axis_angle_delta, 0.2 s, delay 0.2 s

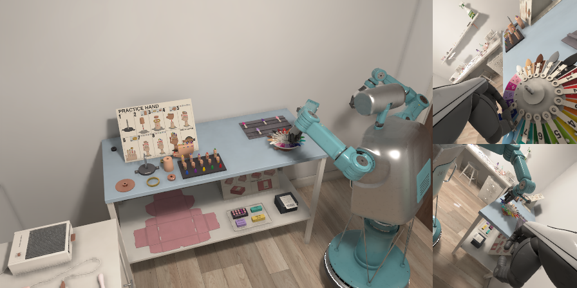R 398 -357 166, 0 0 -100, 55 84 0, 8, tips 18 31 106, 18 64 108, 7 43 74. L 542 62 67, -5 1 -100, -12 -99 0, 0, tips 17 -35 107, 19 -54 108, 6 -44 69. Base. Camera -267 1519 1221, 57 -58 -58, -73 -69 -2

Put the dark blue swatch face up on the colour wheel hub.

right position: 0.1 0.0 0.0; rotation: 0.61 0.77 -0.21 0.1; gripper: 0.7; thumb: 0.0 0.0 0.0; index: 0.0 0.0 0.0; middle: 0.0 0.0 0.0
left position: 0.0 0.0 -0.1; rotation: -0.48 -0.01 -0.87 0.3; gripper: 0.0; thumb: 0.0 -0.3 -0.1; index: 0.0 0.3 -0.2; middle: 0.0 0.0 0.0
base: 0.0 0.0 0.0
